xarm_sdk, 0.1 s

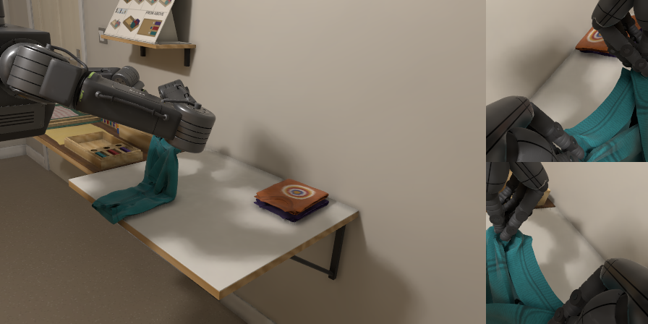R 519 -61 975, -11 12 -99, 93 37 -6, 0, tips 10 44 101, 19 34 103, 0 46 109, -11 38 102, -23 40 92. L 524 63 975, -11 -12 -99, -92 38 5, 0, tips 12 -42 102, 20 -47 107, 3 -41 105, -11 -38 102, -23 -40 91. Base. Camera -228 -1041 1385, 69 63 -35, 69 -72 7
right.set_servo_cartesian([519.2, -61.2, 974.7, -176.8, -8.4, 111.1])
right.set_gripper_position(0)
right.move_thumb(10.3, 44.3, 101.4)
right.move_index(18.5, 34.4, 102.7)
right.move_middle(-0.2, 46.0, 109.2)
right.move_ring(-10.9, 38.4, 101.7)
right.move_little(-22.8, 40.2, 91.9)
left.set_servo_cartesian([524.4, 63.4, 974.6, 176.9, -8.5, -112.0])
left.set_gripper_position(0)
left.move_thumb(12.5, -42.2, 102.0)
left.move_index(19.6, -47.3, 107.0)
left.move_middle(2.6, -40.9, 104.7)
left.move_ring(-10.8, -37.8, 101.7)
left.move_little(-23.4, -40.0, 91.3)
base.move(0.0, 0.0, 0.0)

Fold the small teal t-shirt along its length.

right.set_servo_cartesian([521.1, -61.4, 975.1, -176.9, -8.5, 111.2])
right.move_thumb(14.5, 55.2, 95.9)
right.move_index(16.0, 29.1, 99.9)
right.move_middle(3.7, 32.0, 102.5)
right.move_little(-23.1, 40.5, 91.9)
left.set_servo_cartesian([526.9, 62.3, 975.3, 177.0, -8.4, -112.0])
left.move_thumb(18.6, -73.0, 79.4)
left.move_index(14.8, -17.7, 91.4)
left.move_middle(4.4, -30.7, 98.3)
left.move_ring(-10.8, -37.7, 101.6)
left.move_little(-23.3, -39.9, 91.3)
base.move(-0.3, 0.2, 0.0)
